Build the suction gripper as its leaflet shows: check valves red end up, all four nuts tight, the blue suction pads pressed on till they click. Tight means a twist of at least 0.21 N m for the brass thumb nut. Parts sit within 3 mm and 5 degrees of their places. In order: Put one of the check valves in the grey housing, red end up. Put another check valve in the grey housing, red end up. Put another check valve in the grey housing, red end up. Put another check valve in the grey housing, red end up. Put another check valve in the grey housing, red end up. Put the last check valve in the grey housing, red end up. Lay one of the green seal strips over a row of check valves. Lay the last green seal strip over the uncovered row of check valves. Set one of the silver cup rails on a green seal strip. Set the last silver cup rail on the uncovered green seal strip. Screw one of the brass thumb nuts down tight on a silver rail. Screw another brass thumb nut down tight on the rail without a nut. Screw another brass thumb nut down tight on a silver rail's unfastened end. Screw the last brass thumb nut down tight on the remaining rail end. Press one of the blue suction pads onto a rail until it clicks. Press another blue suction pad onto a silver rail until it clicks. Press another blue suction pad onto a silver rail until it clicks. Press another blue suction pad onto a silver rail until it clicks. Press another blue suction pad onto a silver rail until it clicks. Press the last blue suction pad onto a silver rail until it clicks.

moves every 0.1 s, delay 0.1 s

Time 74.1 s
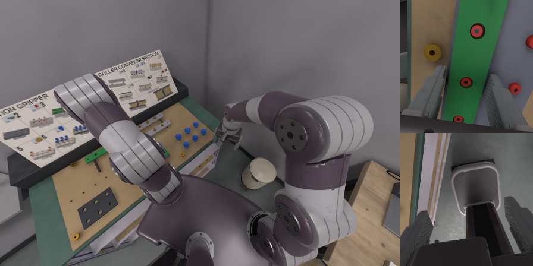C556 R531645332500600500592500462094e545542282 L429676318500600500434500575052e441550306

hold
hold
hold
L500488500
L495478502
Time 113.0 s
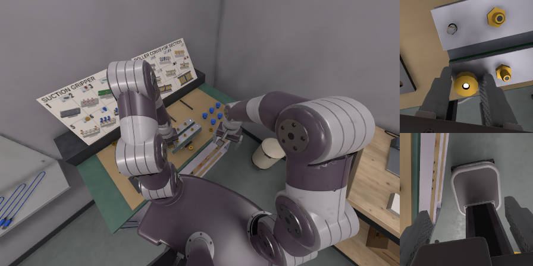C556 R531644332500600500592500462094e545542281 L460670342500600500587500549037e463547317

L501498499500444501500
L500499500500442501500
L500499499500441501500
L501499499500441501500
L501499499501442501500
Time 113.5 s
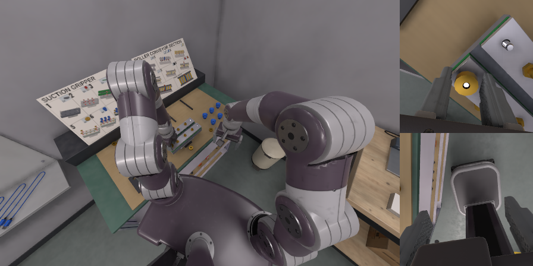C556 R531644332500600500592500462094e545542281 L460670342499600499496501600037e463547317

L500499499501442500500
L500499498500442500500
L500499499500442500500
L501499499500442501500
L501499499500442501500
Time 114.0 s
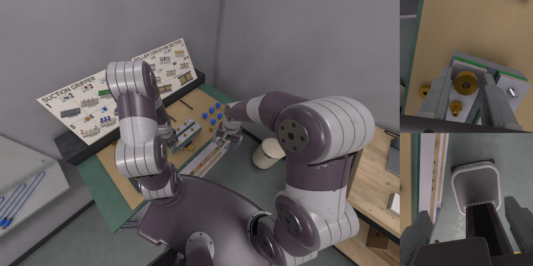C556 R531644332500600500592500462094e545542281 L460670343500600500409500540037e463547317

L501499499500442500500
L500499498500442500500
L500499498500442501500
L500500499500442501500
L501500499501442500500
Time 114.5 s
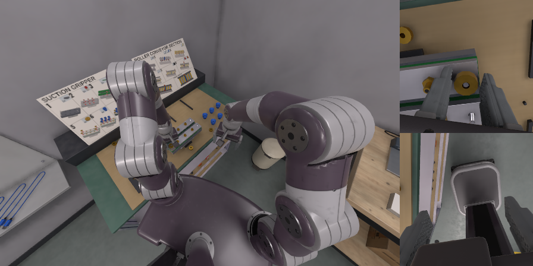C556 R531644332500600500592500462094e545542281 L460670343499600499423499436037e463548317

L501499499501442500500
L500498499500442501500
L500499499500442501500
L501499499501442500500
L501499499501444500500
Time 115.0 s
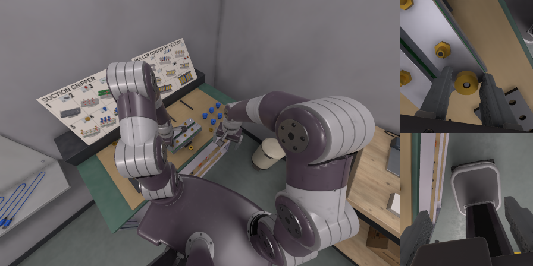C556 R531644332500600500592500462094e545542281 L460670342500600500523500403037e463548316

L501499498500455501500
L501499499500468501463
L500499499500483500500
hold
hold
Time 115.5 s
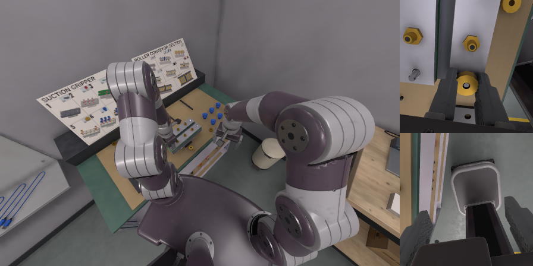C556 R531644332500600500592500462094e544542281 L459670342500600500568500427025e462548316

L500499499500505500500
L500499499500524500500
L500499499500545500500
L500499499500554499500
L500499499500555499500
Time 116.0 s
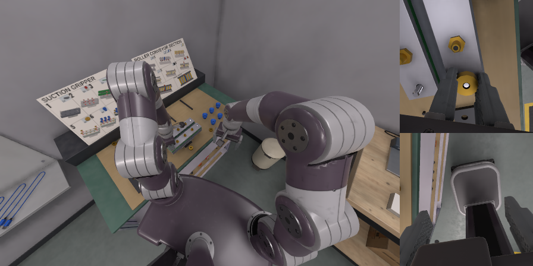C556 R531644332500600500592500462094e544542281 L460670342500600500518500402025e463548317

L500499499500555499500
L500499499500556499500
L500499499500556499500
L500499499500555500500
L500499499500555500500
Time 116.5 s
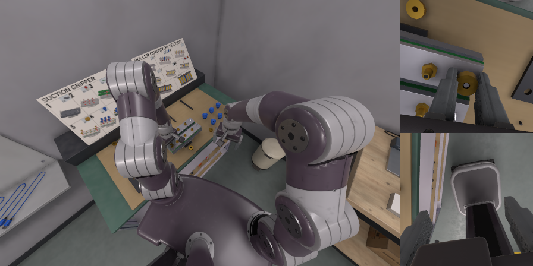C556 R531644332500600500592500462094e544542281 L460670342499600500423500436025e463547317

L500499499499556499500
L500499499499556499500
L500499499500556499500
L500499499500556499500
L500499499500555499500
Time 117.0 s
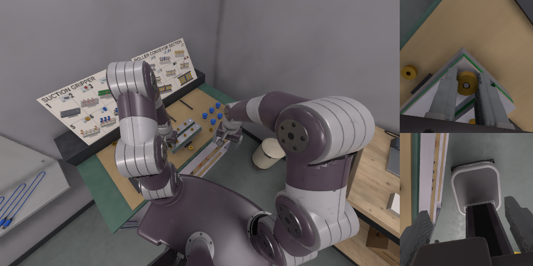C556 R531644332500600500592500462094e544542281 L459670342500600500407500537025e462547317

L500499499500555499500
L500499499500556499500
L500499499500556499500
L500499499500556499500
L500499499499556500500
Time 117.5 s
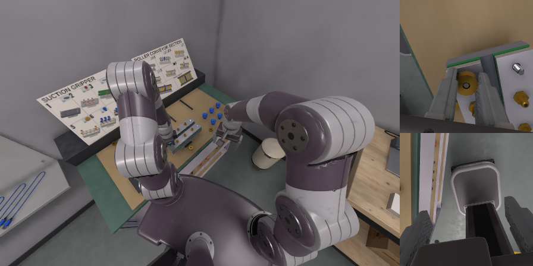C556 R531644332500600500592500462094e544542281 L459670343500600500487500599025e462547317

L500499499500555500500
L500499499500555500500
L500499499499556500500
L500499499499556499500
L500499499499552499500
